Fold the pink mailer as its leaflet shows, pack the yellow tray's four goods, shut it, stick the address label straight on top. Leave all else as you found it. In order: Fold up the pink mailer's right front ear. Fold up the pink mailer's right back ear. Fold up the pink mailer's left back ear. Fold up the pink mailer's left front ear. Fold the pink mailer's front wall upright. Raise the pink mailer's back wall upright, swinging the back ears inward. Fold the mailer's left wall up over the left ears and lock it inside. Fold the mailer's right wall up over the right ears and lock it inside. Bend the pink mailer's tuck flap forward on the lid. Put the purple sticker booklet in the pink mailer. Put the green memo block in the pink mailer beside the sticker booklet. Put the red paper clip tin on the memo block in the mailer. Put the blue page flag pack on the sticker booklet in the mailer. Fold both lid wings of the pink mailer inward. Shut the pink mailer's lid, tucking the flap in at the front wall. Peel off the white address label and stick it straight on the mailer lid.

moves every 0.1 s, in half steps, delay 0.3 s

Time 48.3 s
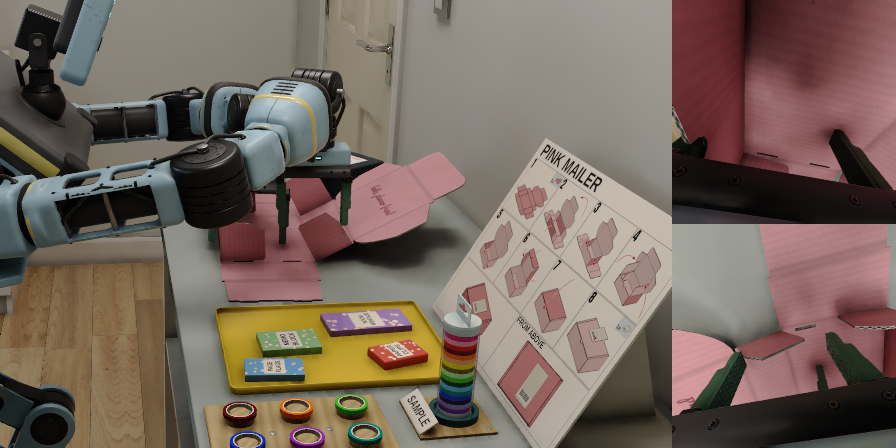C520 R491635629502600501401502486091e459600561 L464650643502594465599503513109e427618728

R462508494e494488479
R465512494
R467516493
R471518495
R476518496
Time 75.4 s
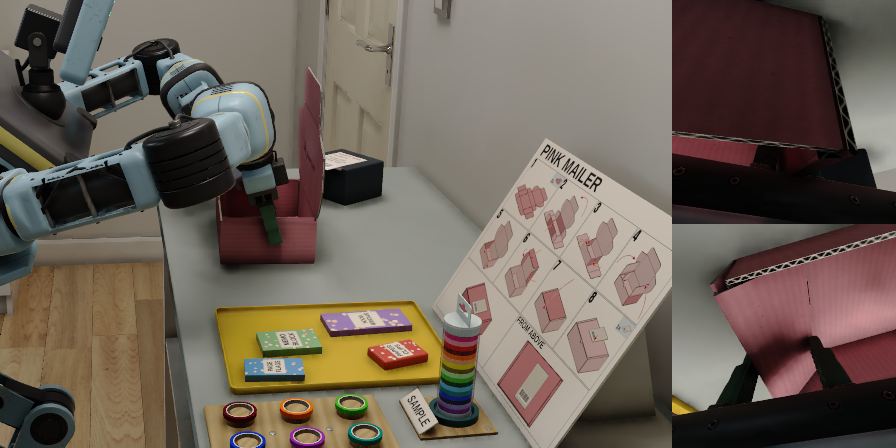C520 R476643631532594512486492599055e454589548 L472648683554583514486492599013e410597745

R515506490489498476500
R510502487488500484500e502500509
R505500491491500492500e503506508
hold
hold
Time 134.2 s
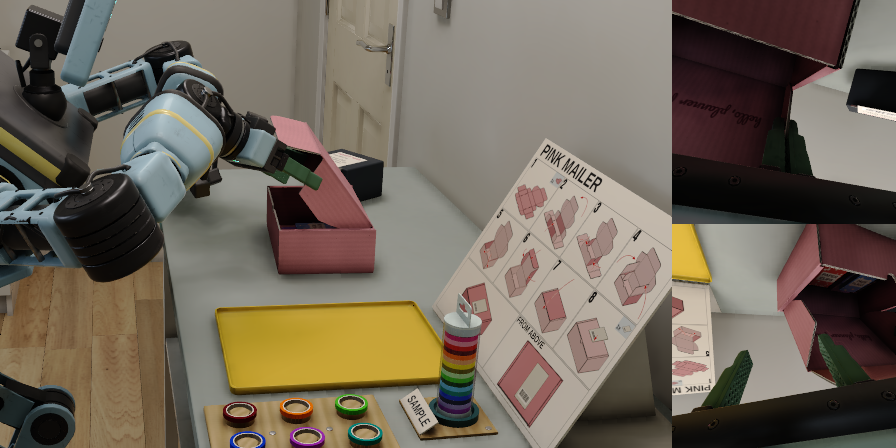C520 R487609606570556545438516577075e437598509 L486620671592535517480505598002e417596736

R494454551471442518500e545470589
R494458561472444517500e539458604
R494468576477454513500e532454615
R496486592483470508500
R498498601488480504500
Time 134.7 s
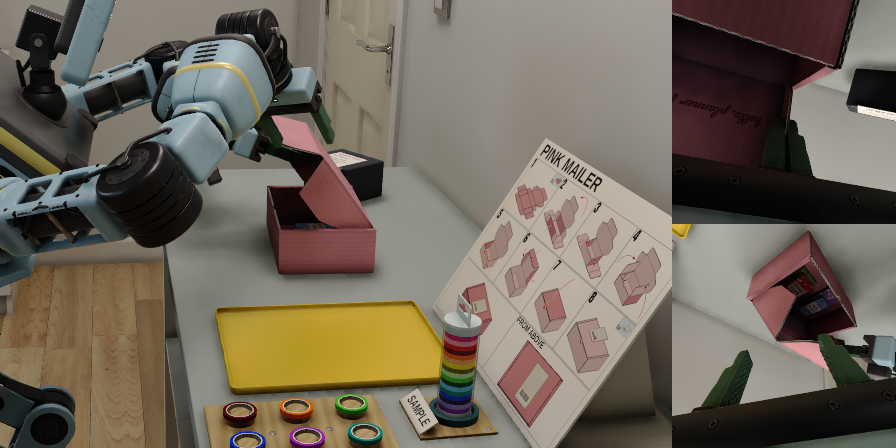C520 R487594618529581552405519523075e449589532 L486620671592535517480505598002e417596736

R497502604490482503500
R496506599491484505500
R497514591491486505500e493486602
R499526567494488502500
R500534536
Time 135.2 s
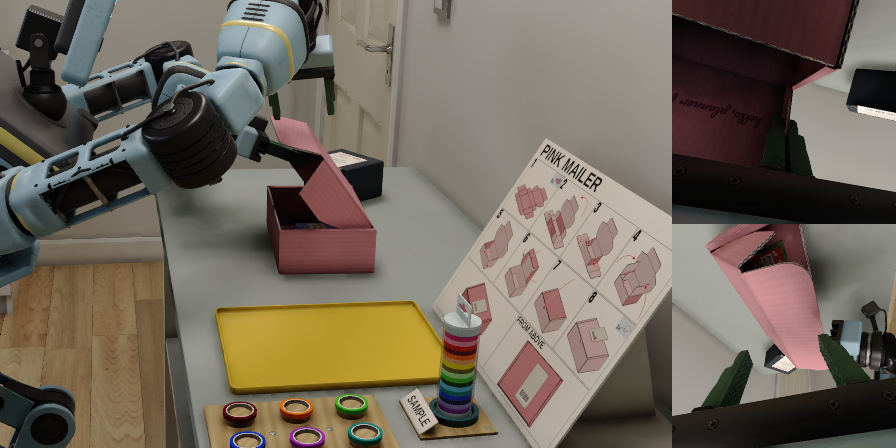C520 R486592644509589544401513495075e453583563 L486620671592535517480505598002e417596736

R501532512500498500500
R501516502
hold
hold
L500500500499500498540
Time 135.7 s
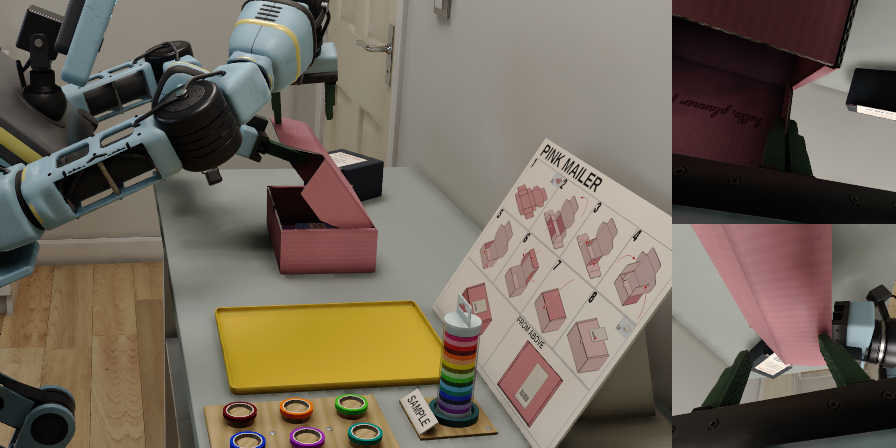C520 R485598656504591541401510487075e453584572 L486620671592535518479505598002e417596736

L500500500499500498540
L500500500500500497540
L500500500502500499540
L500500500500500500540
L500498500500500500540
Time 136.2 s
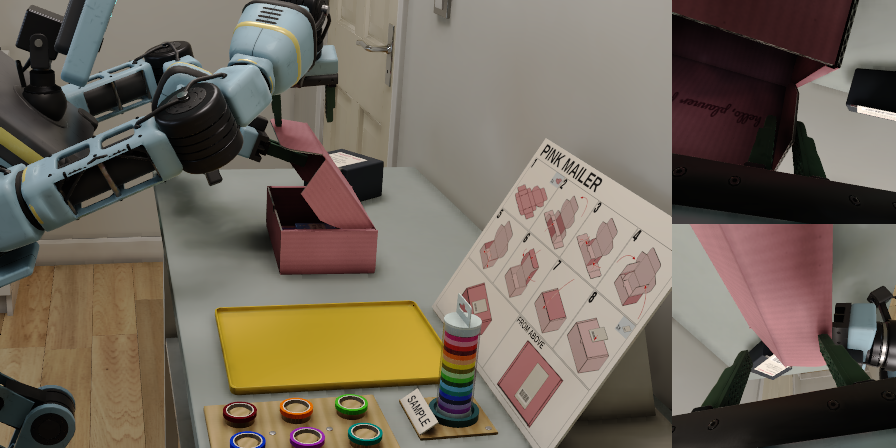C520 R485599656504591541401510487075e453584572 L486620671592534517480505598033e417596736

L500500500500500500540
L500500500500500500533
hold
hold
L491496495500512500500
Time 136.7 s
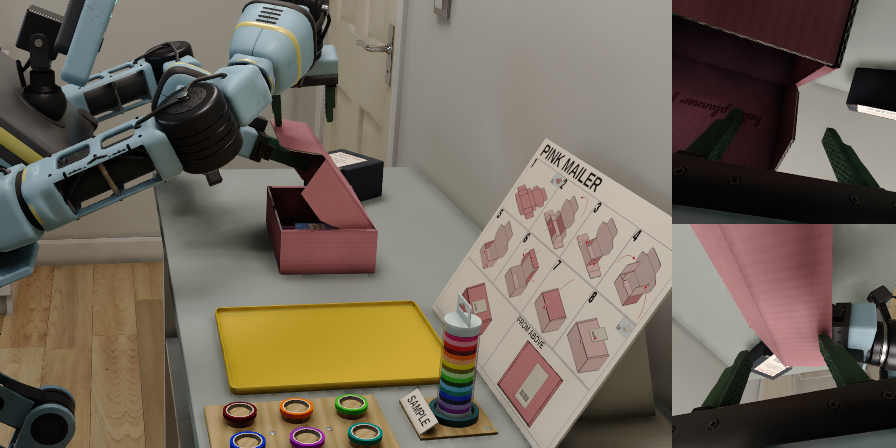C520 R485599656504591541401510487075e453584572 L486620671592534518480505598105e417596736

L472490487500532500500e462498545
L459486489501548504500e436500568
L454486500505556509500e414506582
L461492525515554516500e402502579
L477502558524544524500e403494564
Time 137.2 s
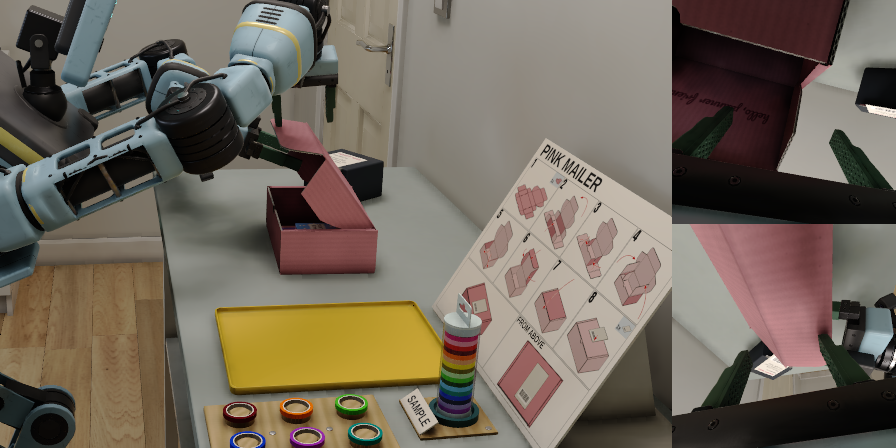C520 R486599656504591542401510487075e453584572 L482619669594535503495505600110e414596741

L491508573529536528500
L502508562529538528500
L510510543527542527500
L518512519523546526500e519516495
L524514499521552524500e550530483
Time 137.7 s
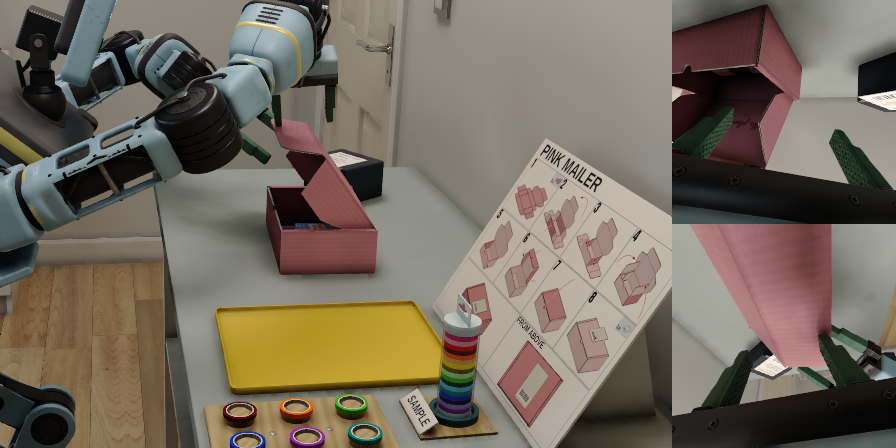C520 R485599656504591541401510487075e453584572 L476618682577557472541488590110e388595760

L528518491520556525500e567520468
L528516491520556525500
L527512492520556525500
L527514492520556525500
L527518486518554524500
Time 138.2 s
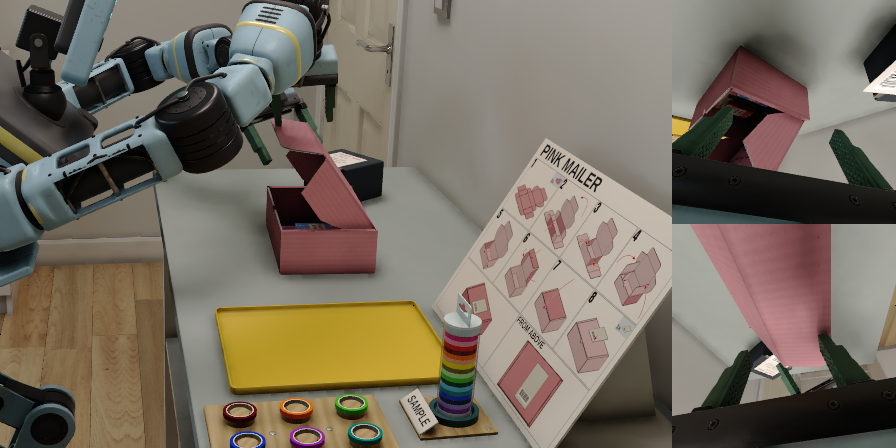C520 R485599656504591541401510487075e453584572 L483622684543579456581488558110e400599754

L525526480516548520500
L517538474511530511500
L511550471505510503500
L505544481e508510497
L502534493
